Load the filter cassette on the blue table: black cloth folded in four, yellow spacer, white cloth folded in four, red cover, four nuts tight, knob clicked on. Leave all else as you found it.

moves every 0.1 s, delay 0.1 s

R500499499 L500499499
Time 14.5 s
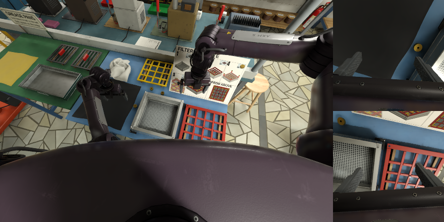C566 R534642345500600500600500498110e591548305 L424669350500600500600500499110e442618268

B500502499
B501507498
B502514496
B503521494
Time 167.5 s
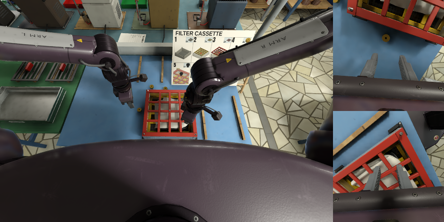C566 R526638305500600500458500409033e585526305 L457637327500600500521500402044e398533299

R510500489500452500500e513507496 L504507502500496500500
R509500488499452500500e514509496 L505506502501496500500
R509499489500452500500e512507496 L504506501501496500500
R509499489500453500500e514509495 L503506501500496500500
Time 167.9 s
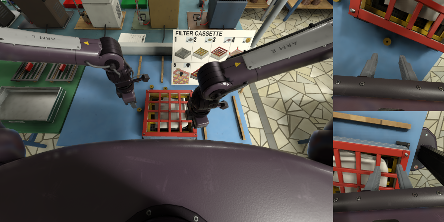C566 R529638300500600500529500404033e590527303 L459640329500600500527500404044e399535301

R509500489500453500500 L503507501500496500500
R509500489500453500500 L504509502500496500500
R508499491500459500500 L504517502500496500500
R507500492500468500500 L503527501500497500500
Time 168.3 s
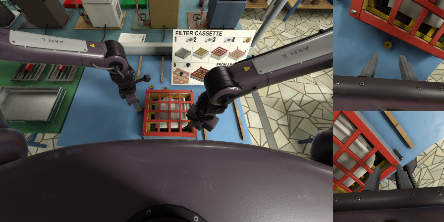C566 R533638296500600500584500446033e595528300 L460644330500600500533500406044e401537303

R504500495500481500500 L501530500e510516508
R501499498500493500500 L500527499e508518506
L500515499e504514503
L500504499
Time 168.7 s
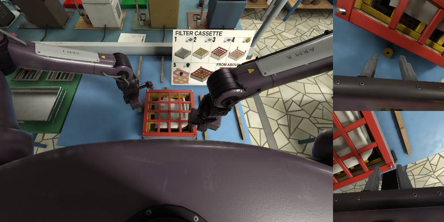C566 R535638294500600500595500468033e596528299 L460657330500600499535500406044e404544306

hold
hold
R500500499
hold
hold
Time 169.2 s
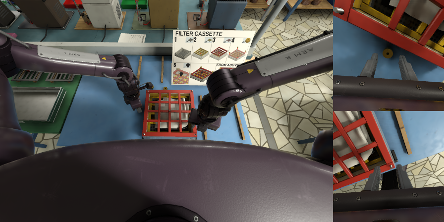C566 R535638294500600500594500467033e596528299 L461657330500600500535500406044e404546306

hold
hold
L500509499500499500500
L499519499
L499523499500499500500
